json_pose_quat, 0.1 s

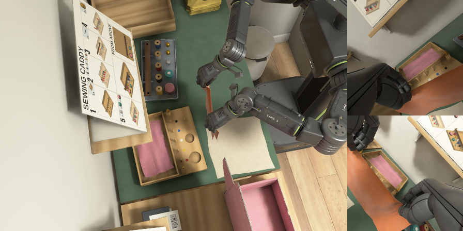R 587 87 223, 3 0 -100, 98 17 3, 0, tips 13 37 102, 17 49 105, 3 49 105, -10 45 102, -24 47 91. L 597 252 221, 4 1 -100, -99 -17 -4, 0, tips 13 -37 102, 17 -49 104, 3 -50 105, -11 -46 102, -24 -48 92. Base. Camera 773 668 1458, -2 -36 -93, -98 18 -4
{"right": {"position": [0.587, 0.087, 0.223], "rotation": [0.012, 0.643, 0.766, 0.011], "gripper": 0.000, "thumb": [0.013, 0.037, 0.102], "index": [0.017, 0.049, 0.105], "middle": [0.003, 0.049, 0.105], "ring": [-0.010, 0.045, 0.102], "little": [-0.024, 0.047, 0.091]}, "left": {"position": [0.597, 0.252, 0.221], "rotation": [0.014, -0.764, 0.645, -0.012], "gripper": 0.000, "thumb": [0.013, -0.037, 0.102], "index": [0.017, -0.049, 0.104], "middle": [0.003, -0.050, 0.105], "ring": [-0.011, -0.046, 0.102], "little": [-0.024, -0.048, 0.092]}, "base": [0.000, 0.000, 0.000]}

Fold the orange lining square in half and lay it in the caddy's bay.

{"right": {"position": [0.588, 0.086, 0.222], "thumb": [0.014, 0.042, 0.100], "index": [0.017, 0.045, 0.104], "middle": [0.003, 0.047, 0.104]}, "left": {"position": [0.598, 0.252, 0.221], "thumb": [0.013, -0.042, 0.100], "index": [0.018, -0.046, 0.104], "middle": [0.003, -0.049, 0.104], "ring": [-0.010, -0.047, 0.102], "little": [-0.023, -0.048, 0.092]}, "base": [0.047, -0.004, 0.034]}
